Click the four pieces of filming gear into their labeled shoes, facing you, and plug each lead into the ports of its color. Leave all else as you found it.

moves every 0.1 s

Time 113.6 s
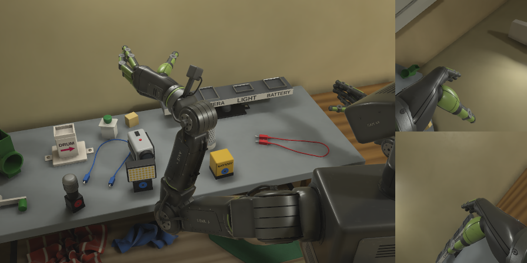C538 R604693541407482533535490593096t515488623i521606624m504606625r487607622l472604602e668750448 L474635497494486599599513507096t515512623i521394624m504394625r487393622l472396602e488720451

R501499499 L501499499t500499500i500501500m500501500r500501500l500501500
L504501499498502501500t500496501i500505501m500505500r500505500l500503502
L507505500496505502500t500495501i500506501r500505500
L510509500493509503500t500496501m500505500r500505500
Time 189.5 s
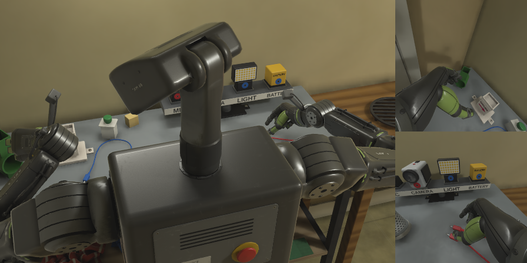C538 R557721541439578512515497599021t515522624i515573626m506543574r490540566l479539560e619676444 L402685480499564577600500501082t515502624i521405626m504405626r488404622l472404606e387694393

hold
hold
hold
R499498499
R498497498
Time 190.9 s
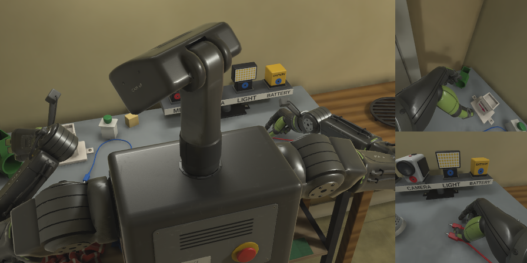C538 R556728542440579513515496599008t516530624i516564625m506543574r490540566l479539559e617680445 L402685480499564577600500501082t515502624i521405626m504405626r488404622l472404606e387694393

R500504498t500512496i501488496m500500499r500500498l500500499
Rt502521492i503479491m500500497r500500497l501500497
Rt499495501i499504501m500500501r500500501l500500501
Rt499492502i499507502m500500502
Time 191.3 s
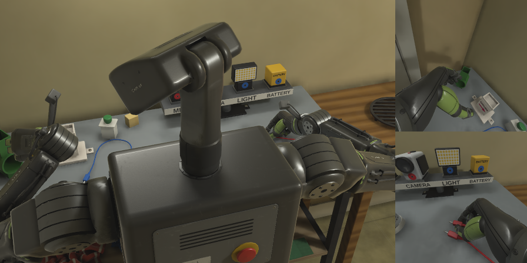C538 R556729542440579513515495599000t516536623i516559624m506543572r490540564l479539558e617681445 L402685480499564577600500501082t515502624i521405626m504405626r488404622l472404606e387694393

Rt499491502i499508502l500500502
Rt498493502i499503501
Rt498494502
Ri500499500
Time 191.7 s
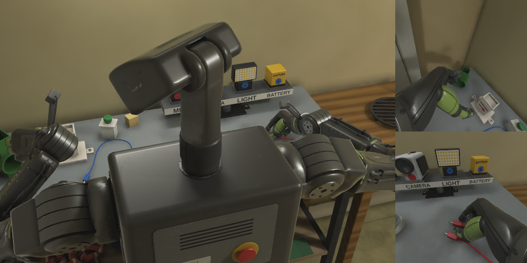C538 R556729542440579513515495599009t516530625i515565626m506543574r490540566l479539560e617681445 L402685480499564577600500501082t515502624i521405626m504405626r488404622l472404606e387694393

Rt497495501
R499501499
Rt498505500i501494500
R499501497t499507500
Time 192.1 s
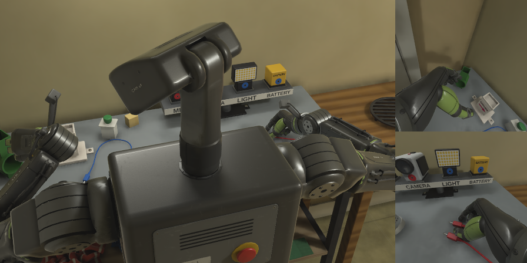C538 R556729542440579513515495599009t516529625i515563626m506543574r490540566l479539560e617681445 L402685480499564577600500501082t515502624i521405626m504405626r488404622l472404606e387694393

R499501496t499508499i501493499
R499501497t499508499i501493500
Rt499503499i500498500
Rt499508497i501493497m500500499r500500499l500500499
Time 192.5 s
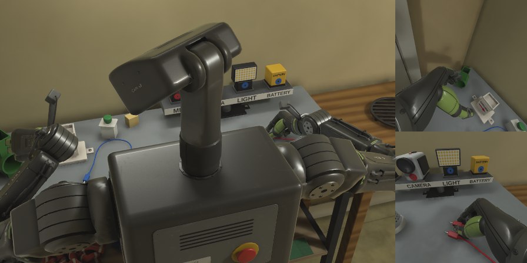C538 R556729541440579513515495599001t517534625i516558627m506543574r490540566l479539560e617681444 L402685480499564577600500501082t515502624i521405626m504405626r488404622l472404606e387694393

Rt500514495i502488494m500500497r500500497l501500497
Rt500517494i502485494
Rt500516495i502486495m500500497r500500497l501500497
Rm500500497r500500497l501500497
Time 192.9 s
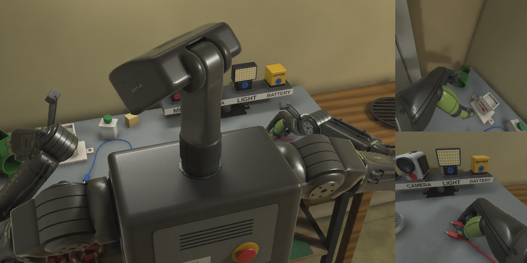C538 R556729541440579513515495599000t517535624i516557625m506544572r490540563l479539557e617681444 L402685480499564577600500501082t515502624i521405626m504405626r488404622l472404606e387694393

Rm500500497r500500497
R499497499500501500500m500500497r500500497l500500498
R497486499500503500500
R493476500500505500500t500511496i502488496m500500497r500501497l500501498
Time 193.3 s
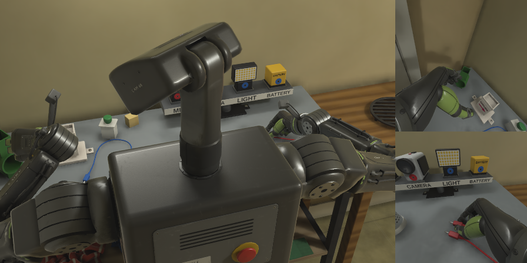C538 R555727541440579514517496598000t516536625i516558625m506544568r491540559l479539554e617681444 L402685480499564577600500501082t515502624i521405626m504405626r488404622l472404606e387694393

R487474500500511500500t500507498i501493498m500500497
R481478500500516500500t500506498m500500497r499501499l500501499
R480483501500518501500t500507498m500501498r499502499l500501500
R480486502500518501500t500508498i501492497
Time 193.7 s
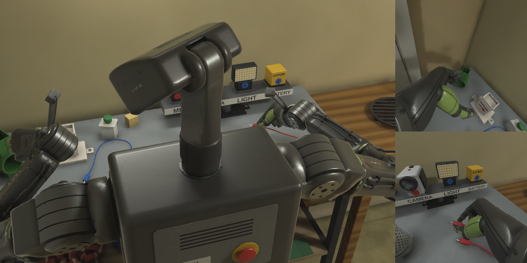C538 R549718542443578525536497593001t516535625i516558626m506544564r490541557l479540552e613687445 L402685480499564577600500501082t515502624i521405626m504405626r488404622l472404606e387694393

R480488501500518500500t500507498i501493498l500501500
R480488501501518500500
R480488501501518501500t501509497i502492497m500500501e468519515
R479488501500518501500t501507498i501493498e465516518
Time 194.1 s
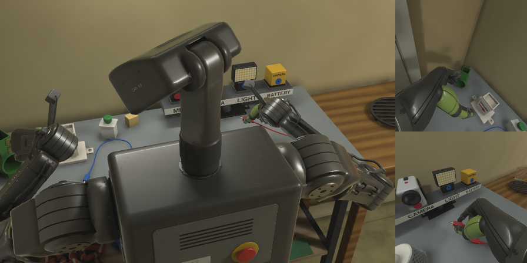C538 R540714543451578539560497580001t516535625i516558626m506545564r490542557l478541552e600697450 L402685480499564577600500501082t515502624i521405626m504405626r488404622l472404606e387694393

R480488501500518500500r500500501e462514519
R480489501500518500500e460512519
R480488501499518501500e459508519
R479488501499518501500e458505520
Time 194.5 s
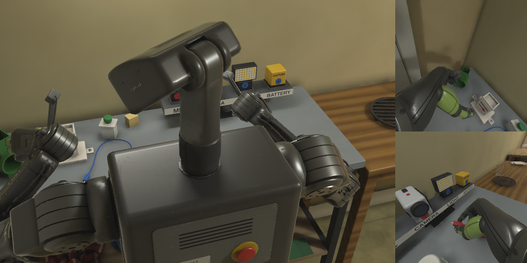C538 R532709544462578550579499561001t516535625i516558626m506545565r490542558l478541552e583702457 L402685480499564577600500501082t515502624i521405626m504405626r488404622l472404606e387693393

R479489501500518500500
R480490501500518500500
R480489503500518501500
R481491506500516501500
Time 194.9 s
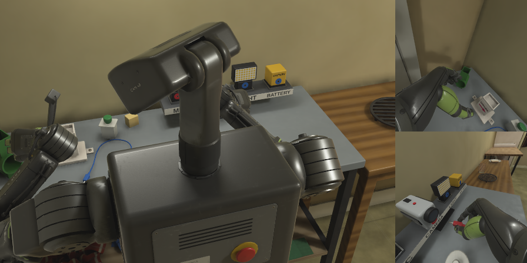C538 R523705546477578558593500538001t516535625i516558626m506545565r490542558l478541552e565702465 L402685480499564577600500502082t515502624i521405626m504405626r488404622l472404606e387694393

R484496510500511500500
R489499512500506500500
R495500508
hold
